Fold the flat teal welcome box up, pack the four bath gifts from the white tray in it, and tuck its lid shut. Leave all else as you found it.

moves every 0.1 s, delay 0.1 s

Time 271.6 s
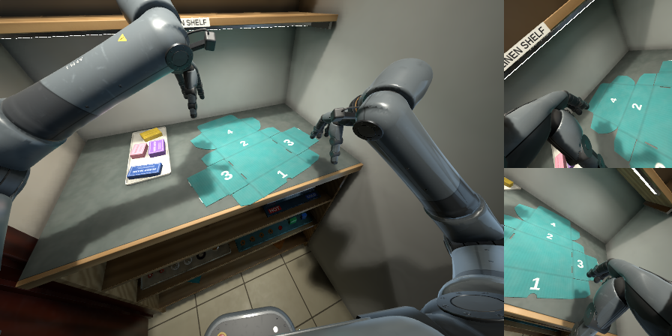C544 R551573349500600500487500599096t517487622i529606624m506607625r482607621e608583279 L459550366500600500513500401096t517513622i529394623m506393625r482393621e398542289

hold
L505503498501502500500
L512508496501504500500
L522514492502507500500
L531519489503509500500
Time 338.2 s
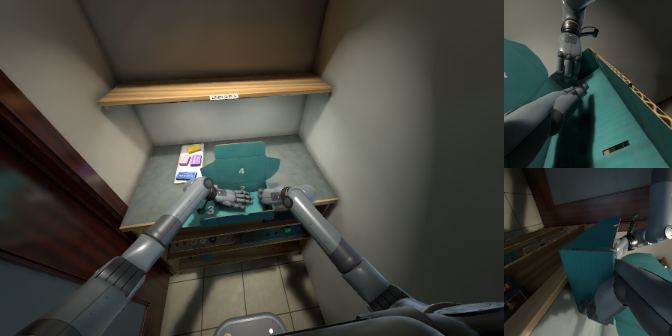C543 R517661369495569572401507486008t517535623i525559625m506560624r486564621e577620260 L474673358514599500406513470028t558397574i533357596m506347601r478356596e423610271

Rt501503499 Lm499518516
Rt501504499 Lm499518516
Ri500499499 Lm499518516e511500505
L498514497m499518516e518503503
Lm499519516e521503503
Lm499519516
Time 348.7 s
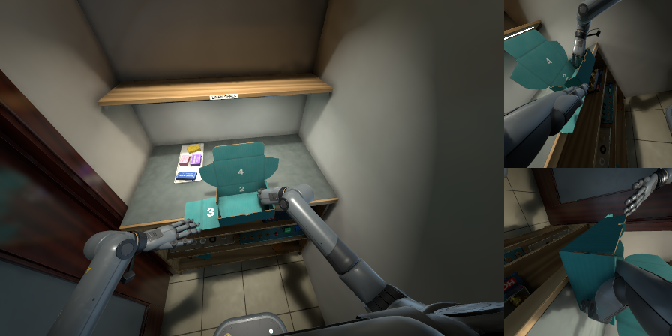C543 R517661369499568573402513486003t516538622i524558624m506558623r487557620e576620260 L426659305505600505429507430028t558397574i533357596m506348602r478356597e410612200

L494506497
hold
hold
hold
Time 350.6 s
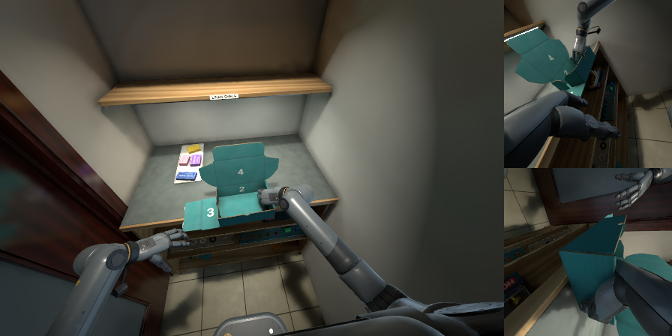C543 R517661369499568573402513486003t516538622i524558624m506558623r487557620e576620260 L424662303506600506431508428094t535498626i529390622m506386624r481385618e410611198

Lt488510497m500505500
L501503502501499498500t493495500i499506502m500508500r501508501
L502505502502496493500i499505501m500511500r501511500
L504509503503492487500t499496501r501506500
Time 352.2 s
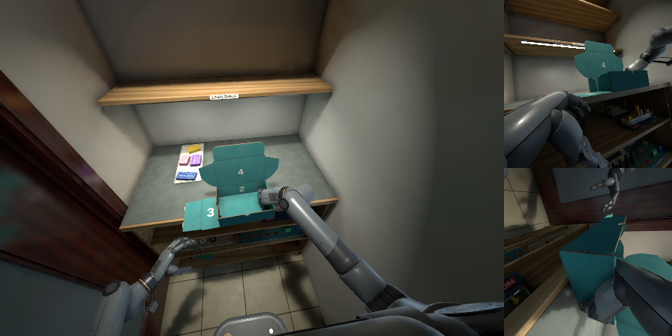C543 R517661369499568573402513486003t516538622i524558624m506558623r487557620e576620260 L434683311562566543500555416084t517503624i528403625m506404625r483403621e429621204

L495504533
L496493526
L498479514
L499471505
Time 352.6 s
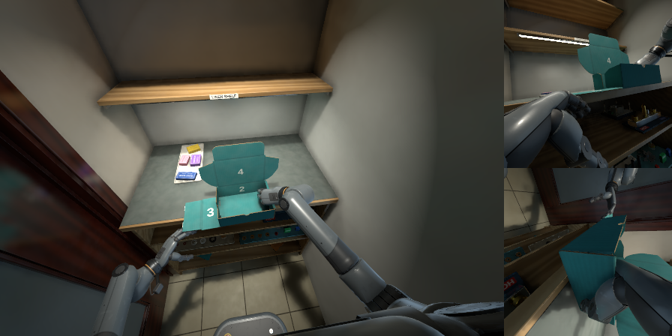C543 R517661369499568573402513486003t516538622i524558624m506557623r487557620e576620259 L432682322562566543500555416083t517503624i528403625m506404625r483403621e426622211

L500467503
L501467504499502501500t500498500i500501500m500501500r500502500
L502468506499505503500t500491501i500505501m500503500
L503468509499509505500t500483501i499509501m500505500r500504500
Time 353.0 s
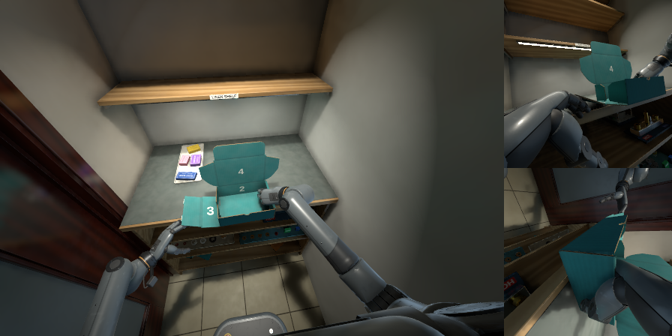C543 R517661369499568573402513486004t516538622i524558624m506557623r487557620e576620260 L432668323562567541497554416082t517502624i528404625m506404625r483404621e421619206

L505468512498513506500t501474500i499514501m500508500
L508469514499514507500i499511500m500507500r500503500
L513472516500513509500t500510499i500495499m500500501
L516475518500513509500t499517499i501491498m500499500r500503500
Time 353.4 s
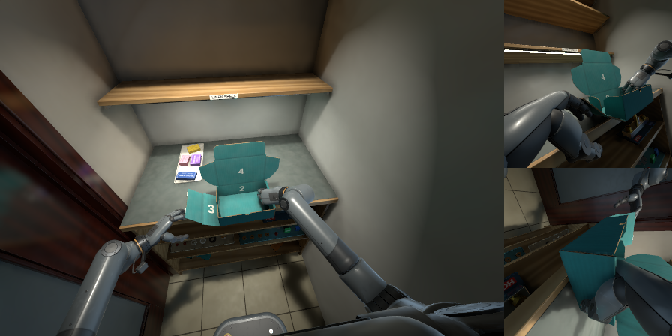C543 R517661369499568573402513486003t516538622i524558624m506557623r487557620e576620260 L435654327561573529477552418047t518478624i527419626m506412625r483407621e411617211

L517476519500513509500t499517499i501489498m500498500
L518478520501512510500t499505499i500496498m500502499r500503500
L521482520502512510500i500497499m500501500
L524486521503513509500t500497500i500502500r500503500
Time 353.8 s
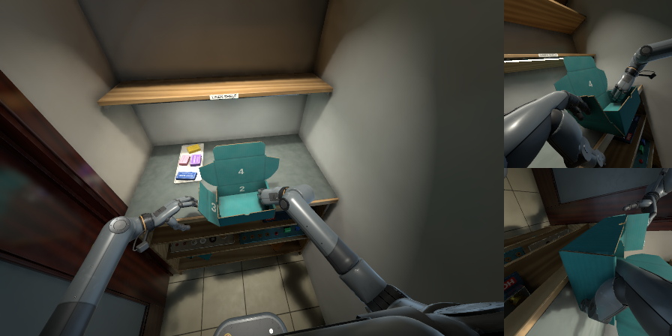C543 R517661369499568573402513486003t516538622i524558624m506557623r487557620e576620260 L442644334554582519454548425069t517496623i528410624m506411624r484410621e404615223

L526490522504513509500t500498500i500502501m500502500r500502500
L526494522504513510500i500503501m500501500r500503500
L526497522504514510500t500492500i500506501m500503500
L524502523505516510500t501485500i499509500m500504500r500504500
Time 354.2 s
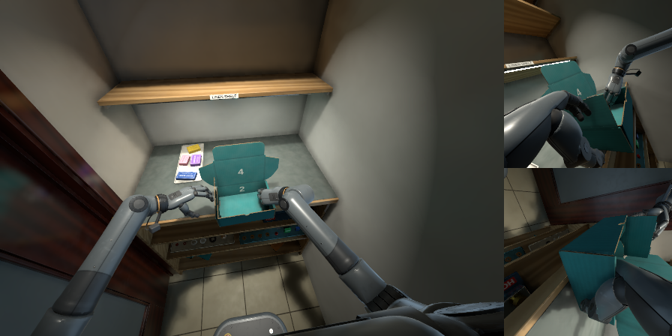C543 R517661369499568573402513487003t516538622i524558624m506557623r487557620e576620260 L453640343545588514434543439064t517494623i527414625m506412625r484413621e402613239

L522509524506518512500t501475497i499513499m500508499
L520516523506517514500t501477497i499511499m500510499r500505500
L518522522507516515500t499507500i500495500m500503500
L515526518507513517500t499513502i501493501m500502501r500505500
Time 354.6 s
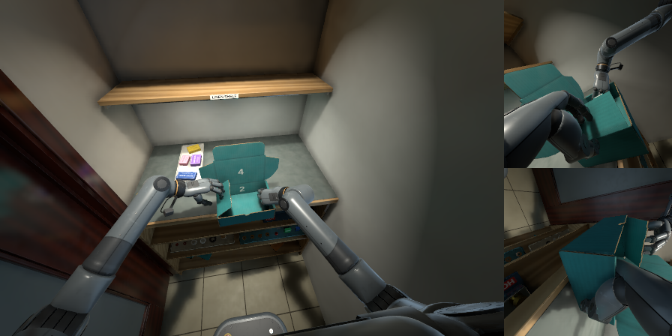C543 R517661369499568573402513487003t516538622i524558624m506557623r487557620e576620260 L462644351532594512414534462028t518470621i526430624m506421624r484418621e405609256

L511527515507510521500t499514502i501491501
L507525511506507521500t500504500i500497501m500502500r500503500
L503520507504504517500m500502500r500502500
L500515504502501511500i500501500m500503500
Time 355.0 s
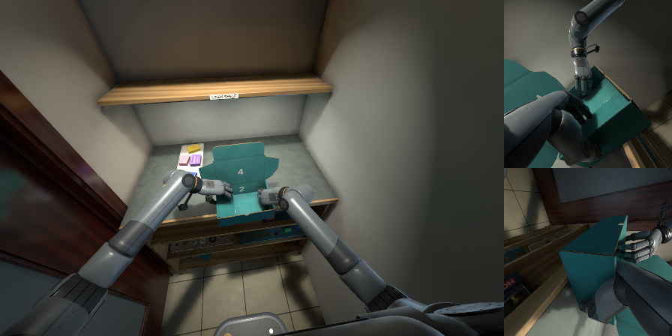C543 R517661369499568573402513487003t516538622i524558624m506557623r487557620e576620260 L465654356506598518403510478047t517484623i527420625m506421625r485422621e408607264

L499507503501500505500i500502500
hold
L499502502500500501500i500502500
Li500503500
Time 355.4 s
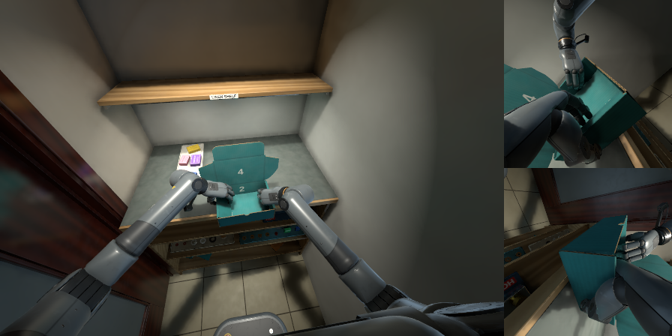C543 R517661369499568573402513487003t516538622i524558624m506557623r487557620e576620260 L464656357500598520402504479046t517484623i526421625m506422625r485422621e408607264

hold
Li500501500r500503500
L499504503500500502500t501493500i500504500m500502500r500505500
L497506504501501504500
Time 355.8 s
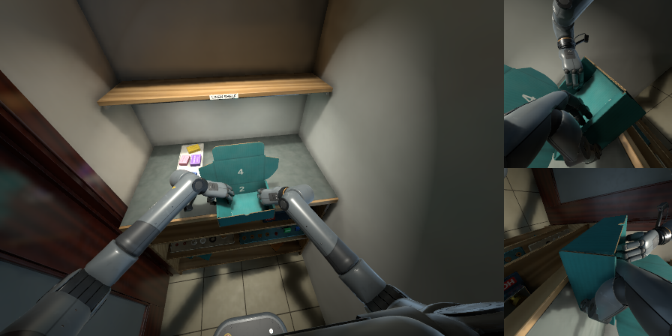C543 R517661369499568573402513487003t516538622i524558624m506557623r487557620e576620260 L464657357499598520402503479046t517484623i526421625m506423625r485424621e408607264

L496507504501501506500i500504499m500502499r500504500
L495507505501501507500t500495499i500505499m500503499r500504500
L495508505502501507500i500505499m500503499
L495508504502501507500m500503500
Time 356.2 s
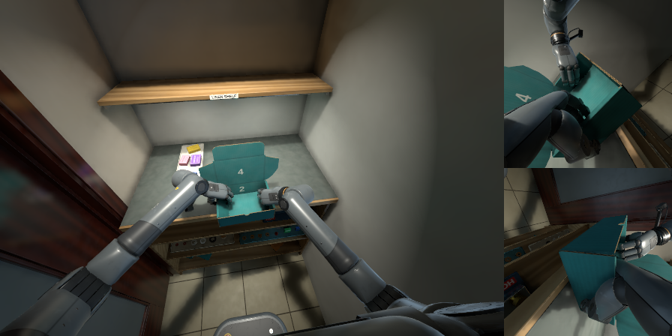C543 R517661369499568573402513487003t516538622i524558624m506557623r487557620e576620260 L463659358491597522402495480035t518476623i526424624m506426624r485429621e408606265

L496507503501501506500t500498500i500504500r500502500
L497506503501501505500m500502500
L496506503501501504500
L496506503501500503500
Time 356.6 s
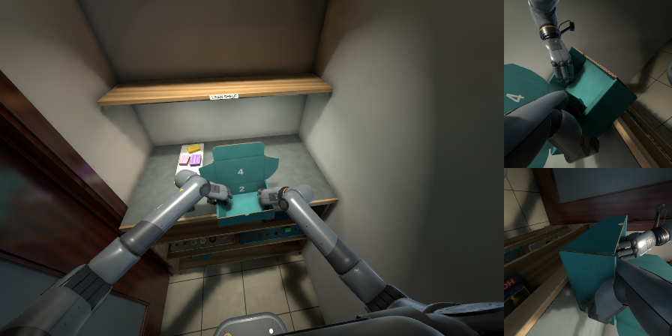C543 R517661369499568573402513487003t516538622i524558624m506558623r487557620e576620260 L461660358484596525402488482031t518474623i526426624m506428624r485431621e408606266

L495507503
L495507503501500501500
hold
L495507502501500500500
